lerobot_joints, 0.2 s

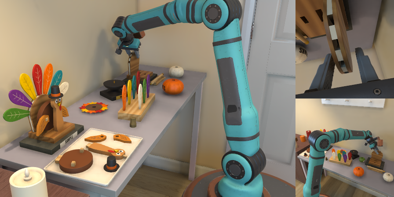R joints 24 12 95 -42 64 86, 697 -435 139, -4 -64 -77, 100 -6 0, 36. Base. Camera 109 1137 556, 28 -88 -37, -95 -31 2
{"j1.pos": 24.3, "j2.pos": 12.0, "j3.pos": 95.1, "j4.pos": -42.0, "j5.pos": 63.7, "j6.pos": 85.5, "grip.pos": 33, "forward.pos": 0.0, "left.pos": 0.0, "turn_left.pos": 0.0}

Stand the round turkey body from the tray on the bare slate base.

{"j1.pos": 23.4, "j2.pos": 11.3, "j3.pos": 94.5, "j4.pos": -41.7, "j5.pos": 65.3, "j6.pos": 85.3, "grip.pos": 33, "forward.pos": 0.1, "left.pos": 0.2, "turn_left.pos": 0.0}
